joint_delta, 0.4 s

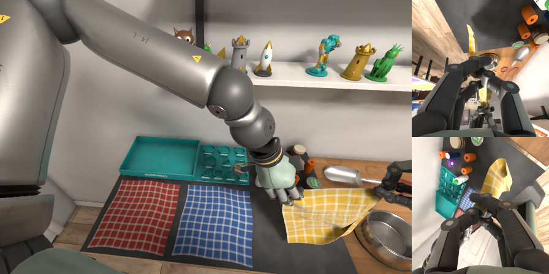R joints 140 78 -112 130 -77 26 -78, 437 -279 315, 26 37 -89, -62 -65 -44, 0, tips 0 -1 143, 23 -8 143, 0 12 150, -23 -6 143. L joints 124 20 -111 125 -35 6 20, 406 -102 253, 10 -53 -84, 99 1 11, 0, tips 0 0 143, 23 8 142, 0 -14 149, -23 8 143. Torso joints 789. Base. Camera 133 24 650, 69 22 -69, 31 -95 0

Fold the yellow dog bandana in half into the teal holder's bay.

R520498472506506484632501t500511493i500499500m500482493r500500500 L563447528508422501621500t500488493i500500500m500518493r500500499 B500500500
